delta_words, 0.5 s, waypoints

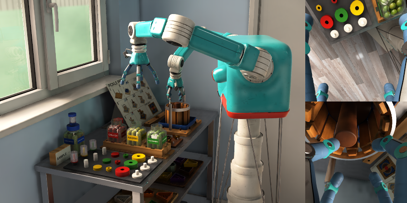R 115 557 2102, 0 95 32, -70 -23 67, 59, tips 0 -37 123, 35 0 123, 0 36 123, -35 0 123. L -58 363 1611, 0 100 0, 5 0 100, 126, tips 0 73 123, 73 0 123, 0 -73 123, -73 0 123. Base. Camera 732, 0 27 96, 100 1 0

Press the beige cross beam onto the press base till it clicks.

R left 80 down 20 away 100 tipnear 14 cw 22 tipleft 3 open 13t500494500i507500500m500507500r493500500 L away 1 tipaway 0 B500500500
